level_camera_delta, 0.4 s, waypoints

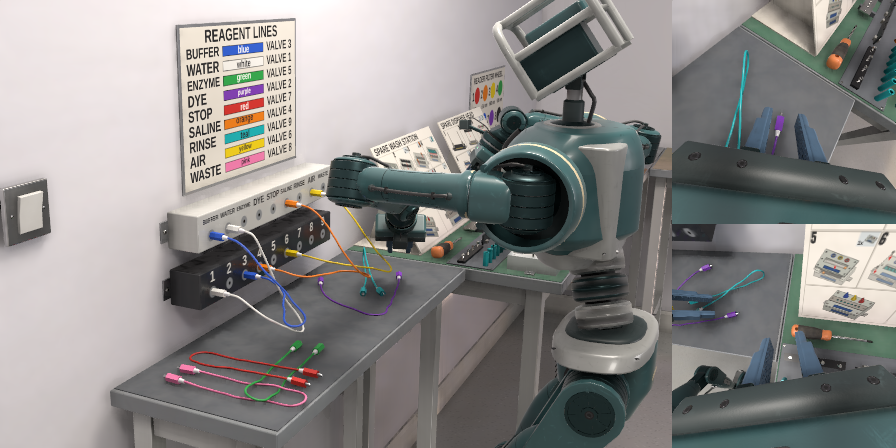R 305 477 2079, -57 82 7, 12 0 99, 30. L 152 583 1924, 4 69 73, 100 0 -6, 31. Base. Camera 1516, 0 26 96, 100 -1 0

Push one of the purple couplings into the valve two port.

R500500499500500500500 L500517508500501500500
